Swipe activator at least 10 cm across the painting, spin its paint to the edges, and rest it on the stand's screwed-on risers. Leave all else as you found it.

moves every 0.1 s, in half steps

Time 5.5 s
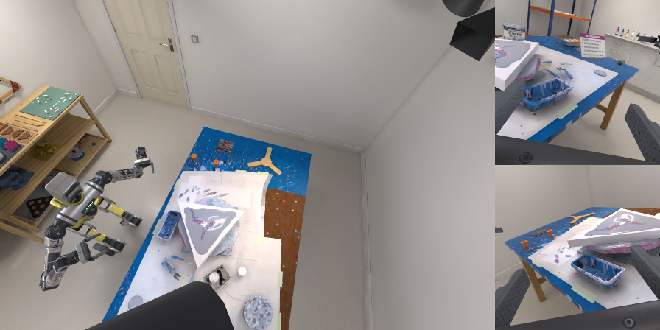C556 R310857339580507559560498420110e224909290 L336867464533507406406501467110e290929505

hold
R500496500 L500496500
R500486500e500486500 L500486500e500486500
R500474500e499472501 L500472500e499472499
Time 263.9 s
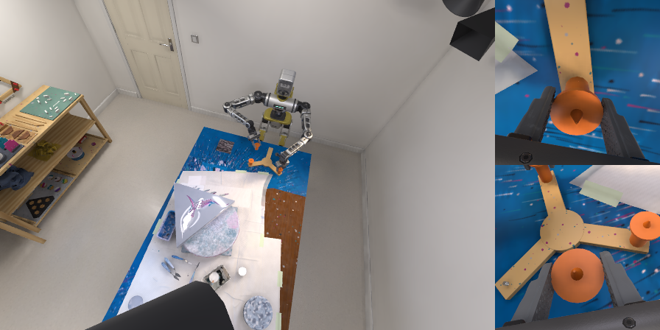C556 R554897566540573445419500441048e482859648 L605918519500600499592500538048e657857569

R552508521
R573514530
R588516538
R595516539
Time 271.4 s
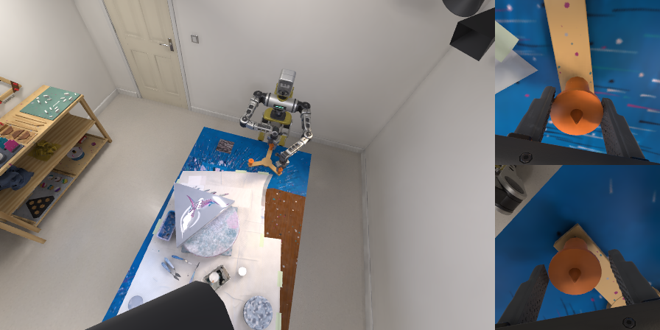C556 R590917584500600500579500438066e521858605 L605918519500600499592500538048e657857569

R501500501500388500500
R500498500500388500500
R500500500500388500500
R500500500500388500500
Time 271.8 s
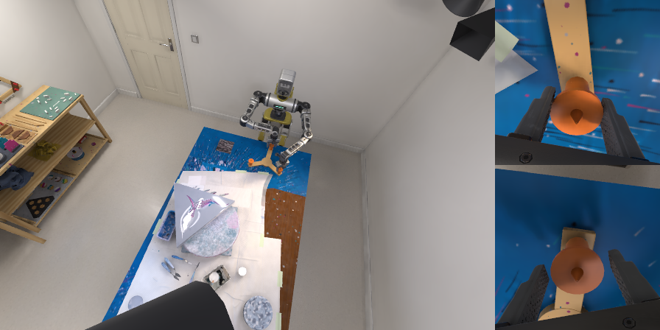C556 R590917584500600500598500518066e521855604 L605918519500600499592500538048e657857569

R500500500500386500500
R500500500500386500500
R500500500500414500460
R500500500500458500460
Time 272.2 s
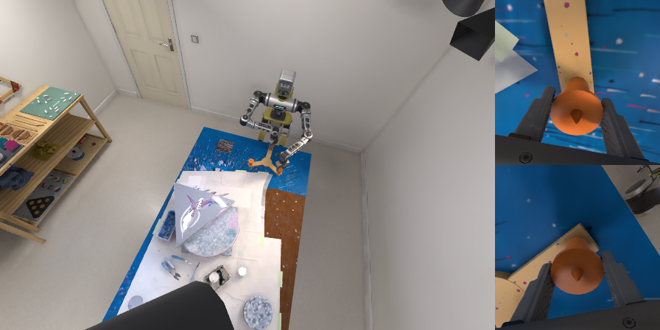C556 R590917584500600500563500578049e521852604 L605918519500600499592500539048e657857569

R499500499500490500460 L500500500500500500500
R499500499500500500490
R499502499500526500490
R499504499500570500490
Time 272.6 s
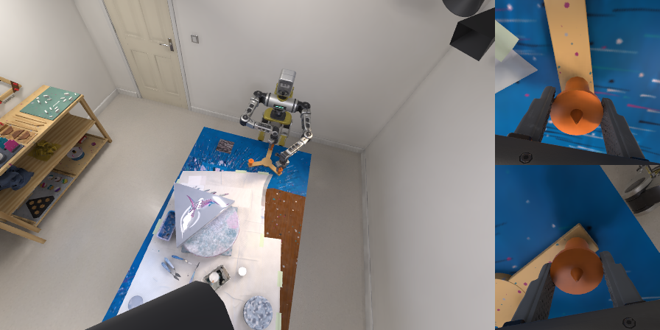C556 R590917584500600500572499569048e521853604 L605918519500600499592500539048e657857569

R499506499500602500500
R500506500500612500500
R500506500500614500500
R500506500500614500500
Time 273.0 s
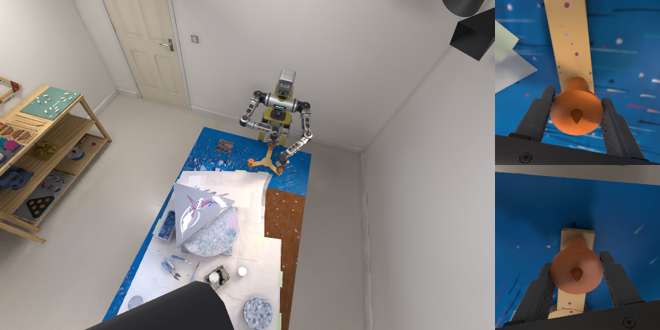C556 R589917584500600500600500493048e520855604 L605918519500600499592500539048e657857569

R503506500500614500500
R503506500500612500500e504526504
R503506500500612500500
R503506500501614499500
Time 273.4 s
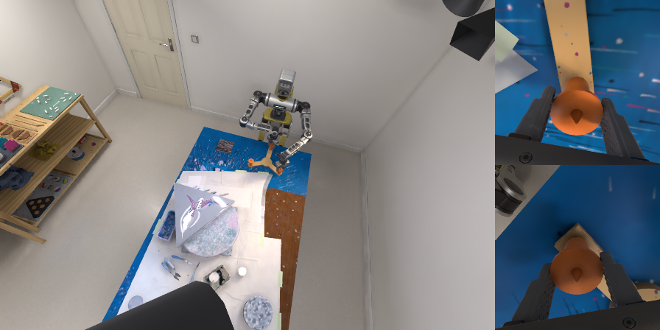C556 R589917584500600500561500421048e520859605 L605918519500600499592500539048e657857569

R504506498501614499500
R504506498501614499500
R504506498501614499500
R506506497501614499500
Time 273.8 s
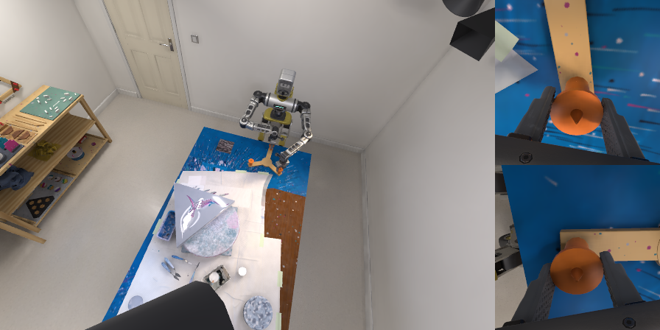C556 R589917584500600500481500402048e520863606 L605918519500600499592500538048e657857569

R504506496501614499500
R504506496501614499500
R503506494501614499500
R503506494501614499500
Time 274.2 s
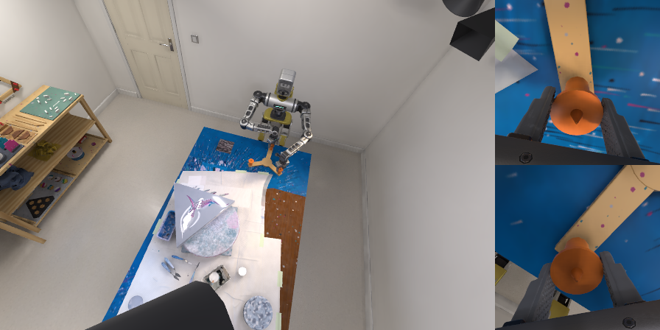C556 R590917585500600500414500449048e521867608 L605918518500600499592500538048e657857569

R501506493501614499500
R501506493501614499500
R500506492499614499500
R500506492499614499500e500512506
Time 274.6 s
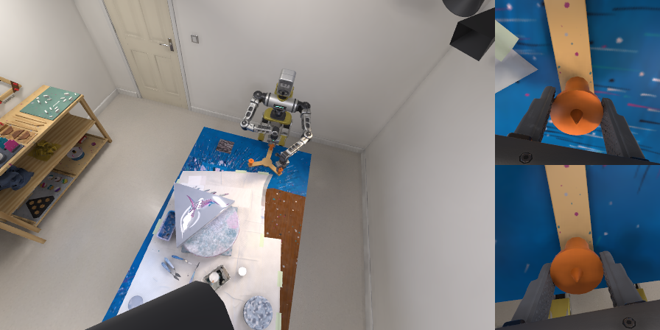C556 R590917585500600501405500530048e523872609 L605918518500600499592500538048e657857569

R497506492499614499500
R497506492499614499500e496500502
R497506492500616500500e497500500
R496506493499616501500
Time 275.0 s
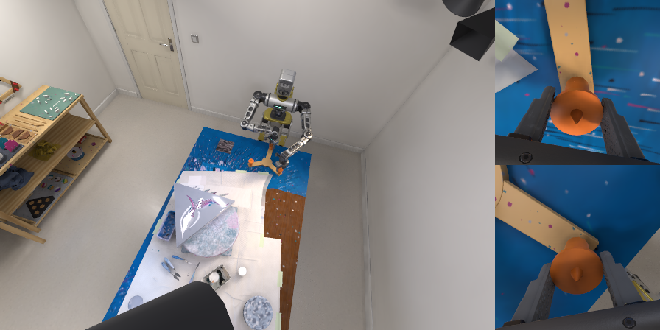C556 R590917585501600501459499591048e523873609 L605918518500600499592500538048e657857569

R496506493499588501514
R494506495499544501500
hold
hold
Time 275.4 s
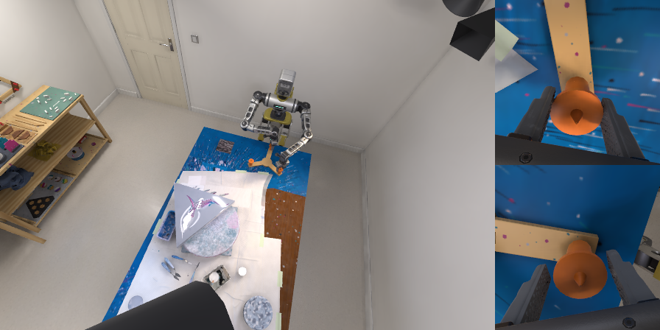C556 R590918584500600500488500599062e524875610 L605918518500600499592500538048e657857569

R501498501500474500500
R501496501500430500500
R500496500500398500500
R499496499500390500500
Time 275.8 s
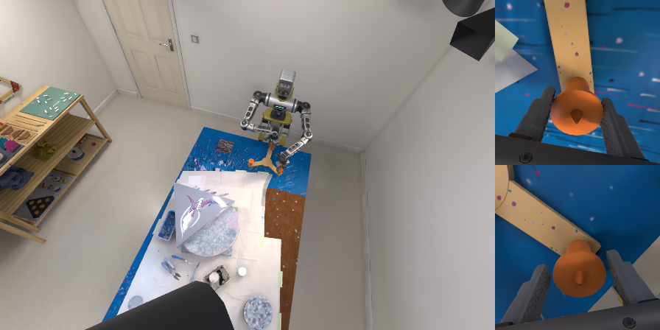C556 R590917584500600500437500578062e523872609 L605918518500600499592500538048e657857569

R500498500499388499500
R500500500500388500500
R500500500500388500500
R500500500501388499500
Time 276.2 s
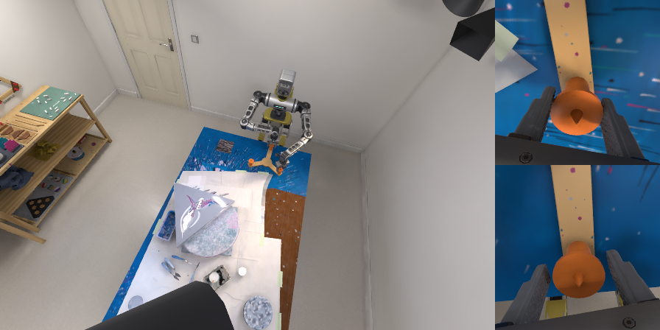C556 R590917584500600500400500504062e522867607 L605918518500600499592500538048e657857569

R499500501500388500500
R500500500499388499500
R501500501500388500500
R500500500500388500500
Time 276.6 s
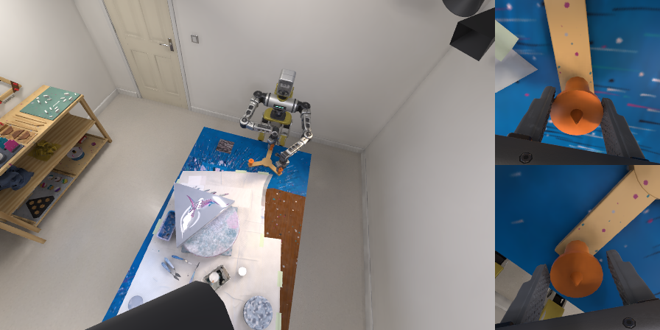C556 R590917584500600500431500428062e521862606 L605918518500600499592500538048e657857569

R500500500500388500500
R500500500500390500500
R500500500500414500500
R500500500501458499500
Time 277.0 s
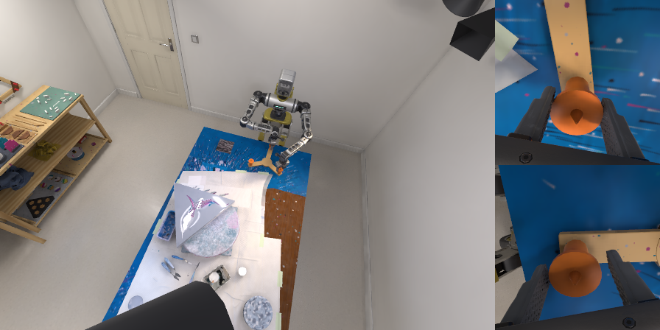C556 R590917584500600500494500400062e521859605 L605918518500600499592500538048e657857569

hold
R500500500500500500500
hold
R500500500500476500500
R500500500500430500500
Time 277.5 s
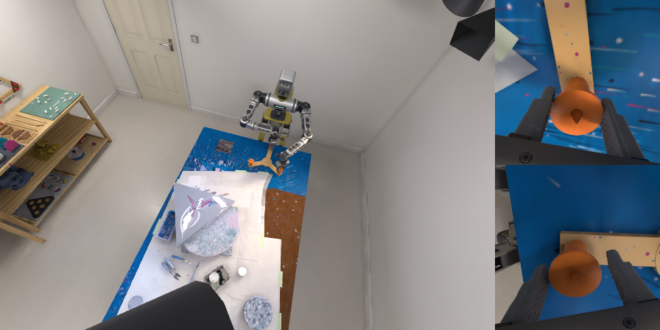C556 R590917584500600501503501400062e521858605 L605918518500600499592500538048e657857569

R500500500499398499500
R500498500499390499500
R499500501500390500500
R500500500500388500500
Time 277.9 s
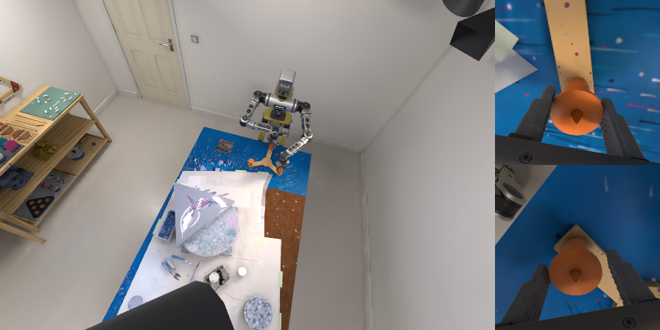C556 R590917584500600500573500432062e521855604 L605918518500600499592500538048e657857569

R500500500500388500500
R500500500500388500500
R500500500500388500500
R500500500500388500500
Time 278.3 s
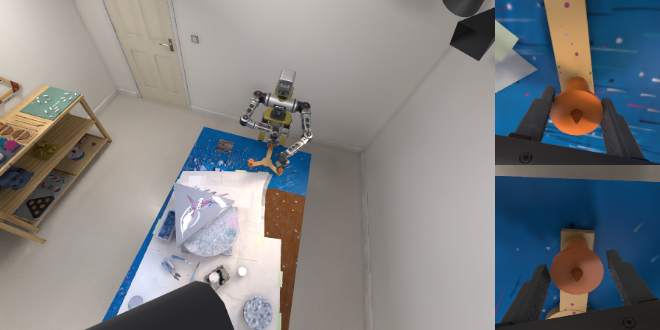C556 R590917584500600500599500511062e521852604 L605918518500600499592500538048e657857569

R500500500500414500460
R500498500500458500460
R500498500500490500460
R500500500500500500490
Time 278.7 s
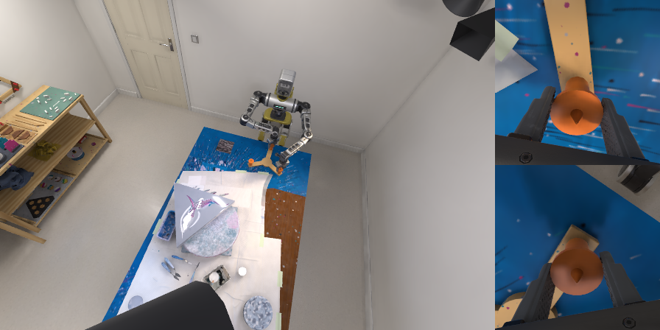C556 R590917584500600500588500548048e521851604 L605918519500600499592500539048e657857569

R500500500500526500490
R500500500500570500490
R500500500500602500500
R500500500500612500500
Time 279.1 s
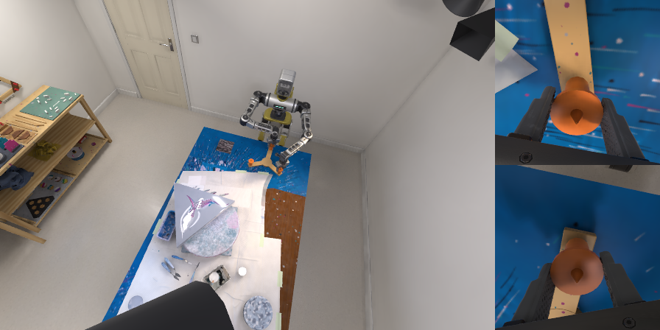C556 R590917584500600500600500505048e521853604 L605918519500600499592500539048e657857569

R500500500500612500500
R501500499500612500500
R501500499500612500500
R501500499500612500500
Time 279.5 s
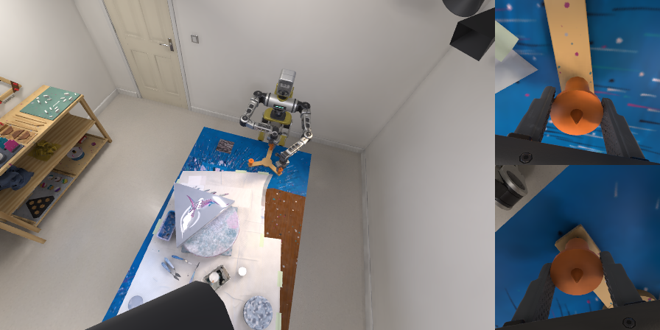C556 R590917584500600500570500428048e520856605 L605918518500600499592500538048e657857569

R501500499500612500500
R501500499500612500500
R500500497500612500500
R501500496500612500500
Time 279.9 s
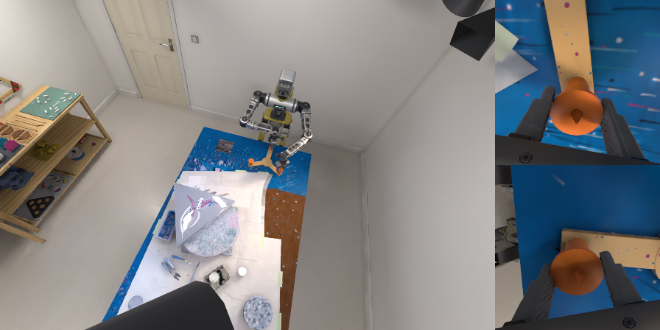C556 R590917584500600500492500400048e520859605 L605918518500600499593500538048e657857569

R501500496500612500500
R501502496500612500500
R500502494501612499500
R500502494501614499500
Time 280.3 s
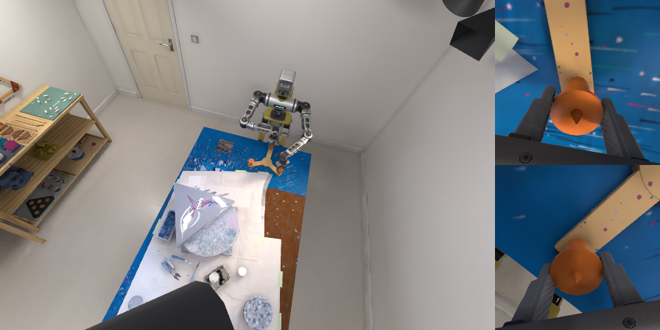C556 R590917585500600500420500439048e521863606 L605918518500600499593500538048e657857569

R500502494501614499500
R500502494501612499500
R498502493501612499500
R498502493500612500500
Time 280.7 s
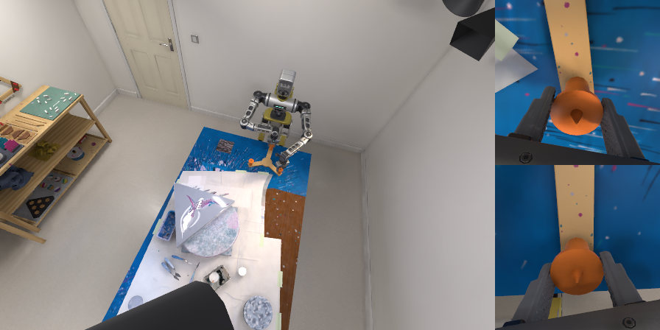C556 R590917585500600501402500520048e522867607 L605918518500600499592500538048e657857569

R498502493500614500500
R498502496500614500500
R498502496500612500500
R498502496499612501500
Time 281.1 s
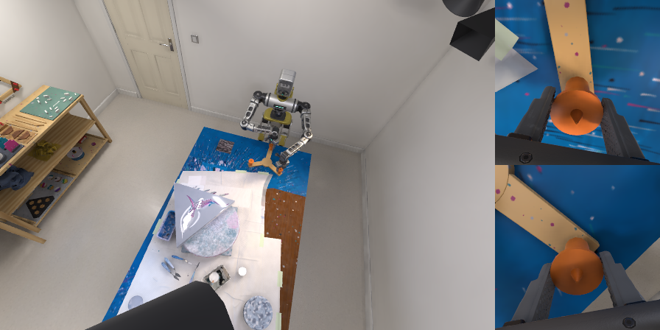C556 R590917584500600501450500587048e523872609 L605918518500600499592500539048e657857569

R498502496499588501514
R497502497500542500500
hold
hold
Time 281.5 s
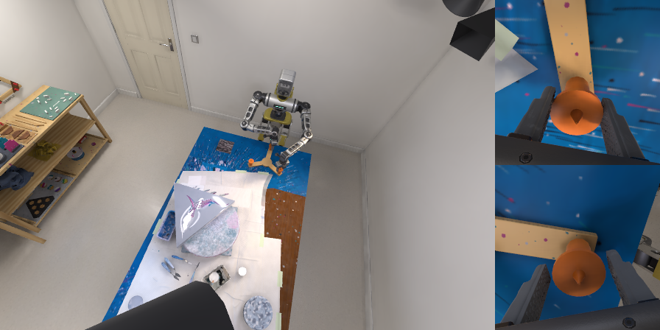C556 R590918584501600500488500599062e523875610 L605918518500600499592500539048e657857569

R500500500500474500500
R500498500500430500500
R500498500499398501500
R500498500500390500500
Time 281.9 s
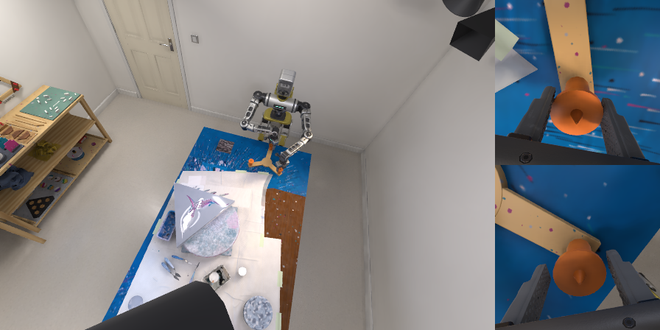C556 R590917584500600500446500584062e523871609 L605918518500600499592500539048e657857569

R500498500500388500500
R500500500499388499500
R499500501499388499500
R500500500500388500500
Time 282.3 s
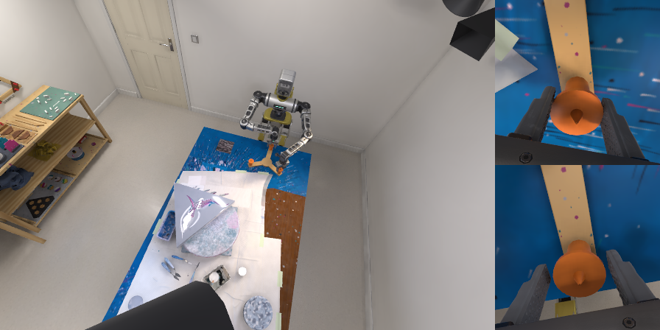C556 R590917584500600500401500515062e521866607 L605918518500600499592500539048e657857569

R501500501500388500500
R500500500500388500500
R500500500500388500500
R500500500500388500500
